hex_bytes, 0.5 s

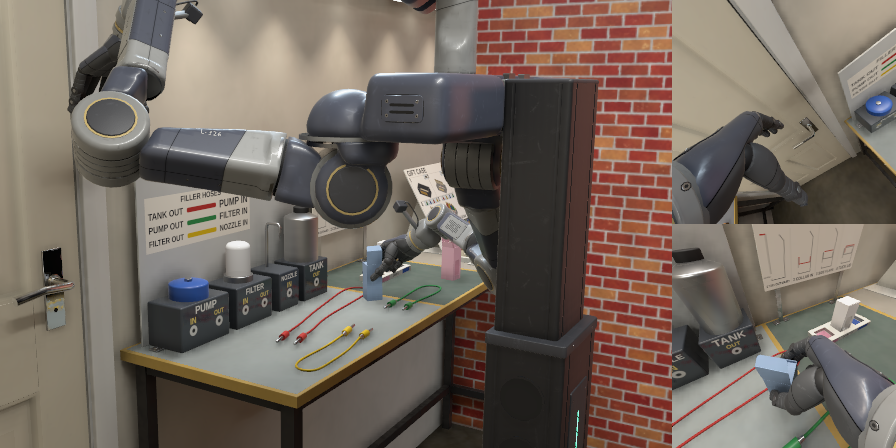R 93 467 1842, -63 76 -15, -23 1 97, 35, tips 15 21 124, 23 71 125, 7 71 125, -10 40 60, -21 40 55. L -347 57 1208, 0 100 0, 84 0 -55, 96, tips 15 12 123, 21 -106 124, 4 -106 125, -13 -107 122, -28 -104 102. Base. Camera 534, 0 18 98, 100 -1 0

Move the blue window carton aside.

7FF9915DA6AA80199DCAF8008008008008008008008008008018057EE7FB80C7F9800800800800800800000800800800800800800800800800800800800800800800800800800
